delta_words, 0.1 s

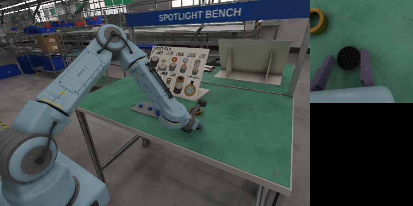R 154 438 608, 61 63 48, 62 0 -78, 54. Base. Camera 457, -4 46 89, 100 8 0

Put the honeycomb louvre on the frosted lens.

R left 1 down 1 away 2 tipaway 0 close 3 B500500500
